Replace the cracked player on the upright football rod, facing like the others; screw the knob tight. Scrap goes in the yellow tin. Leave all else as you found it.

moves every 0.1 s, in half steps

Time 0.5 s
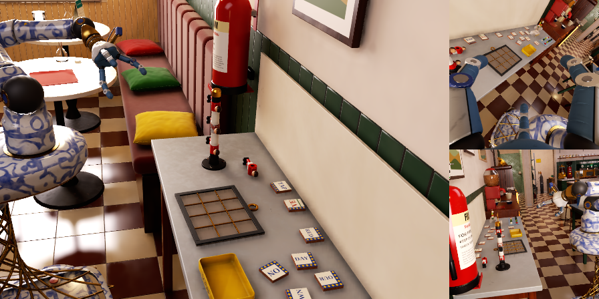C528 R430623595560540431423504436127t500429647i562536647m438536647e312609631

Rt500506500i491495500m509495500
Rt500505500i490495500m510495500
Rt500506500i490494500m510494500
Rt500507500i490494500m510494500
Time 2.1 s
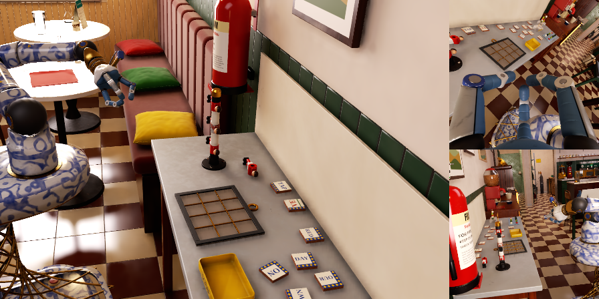C528 R430644595560540431424504436016t500476641i510506638m490506638e312628631

R501538498t500486505e500538500
R500530500e501534498
R500516500e501524498
hold
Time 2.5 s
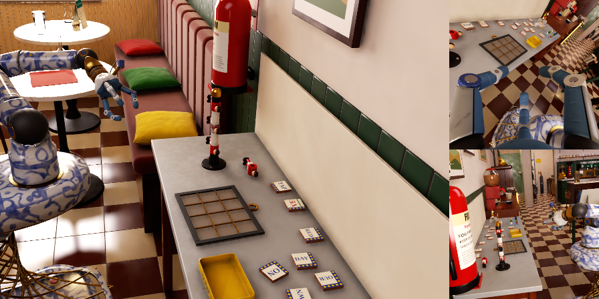C528 R430650595560540431424504436059t500462647i532519647m468519647e312635631

hold
hold
hold
hold
B501495500
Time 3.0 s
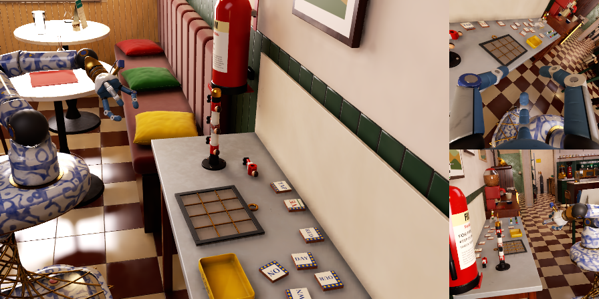C528 R431650595560540431424504436060t500462647i533519647m467519647e313635631

B504484500
B508470500
B512457500
B514448500
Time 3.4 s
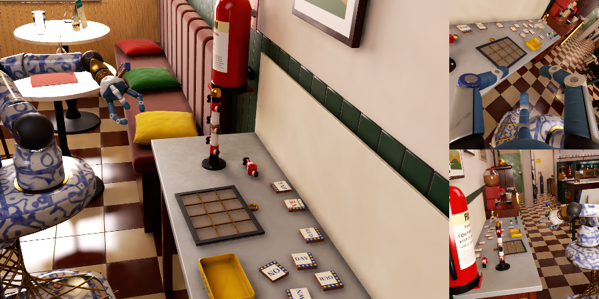C528 R438650587560540431424504436060t500462647i533519647m467519647e320635623

B516442499
B516439499
B517438500
B516442500
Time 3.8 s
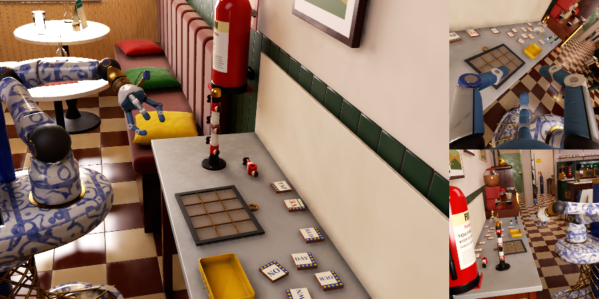C528 R457650568560540431423504436060t500462647i533519647m467519647e339635605

B514448500
B511458499
B508470500
B504483500
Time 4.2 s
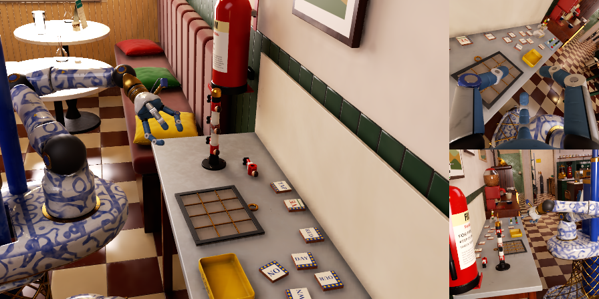C528 R470650554560540431423504436060t500462647i533519647m467519647e352635591

hold
hold
hold
hold
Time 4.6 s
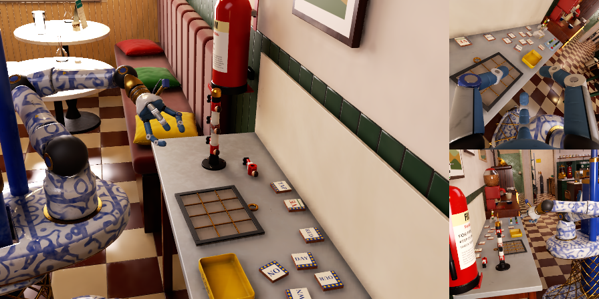C528 R471650553560540431423504436060t500462647i533519647m467519647e353635590

hold
hold
hold
R502500501501500503500
R501502506501496506500
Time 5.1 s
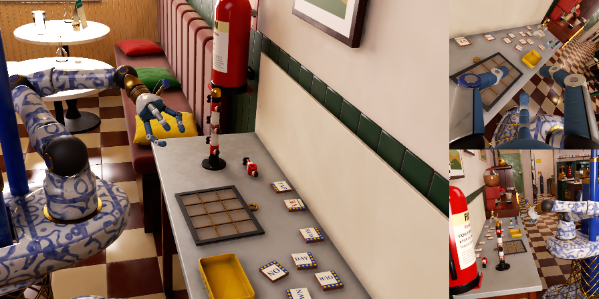C528 R471650553560540431423504436060t500462647i533519647m467519647e353635590

R502504511502492511500e502482494
R503508517504488519500e503472492
R503510524506484526500e508458488
R503510531507478532500e510446482
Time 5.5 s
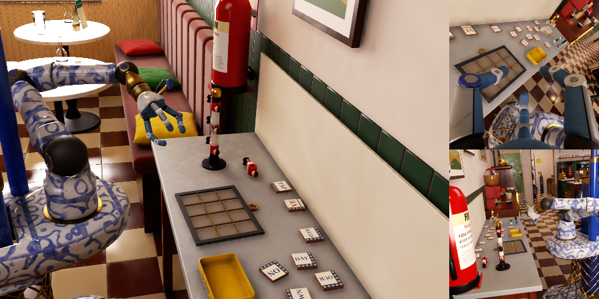C528 R471652557560550437429496430060t500462647i533519647m467519647e354629588

R504510537508472537500e513436477
R504508544510466541500e518428474
R505504549513460545500e524422468
R503500556514452546500e530414460
